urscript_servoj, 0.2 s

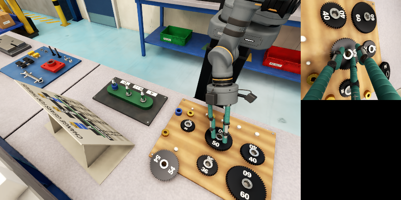R joints -71 84 55 110 92 32 -70, 572 173 890, 40 37 -84, 62 56 55, 38. Torso joints 839. Base. Camera 947 140 1436, -52 -41 -75, -58 81 -5
servoj([-1.2308, 1.4736, 0.9521, 1.9274, 1.6000, 0.5541, -1.2258])
rq_move(180)
set_torso([0.839])
set_base([0.000, 0.000, 0.0000])

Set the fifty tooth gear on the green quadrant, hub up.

servoj([-1.1255, 1.4082, 0.8024, 2.0215, 1.4640, 0.5682, -1.1195])
rq_move(193)
set_base([0.000, 0.000, 0.0001])
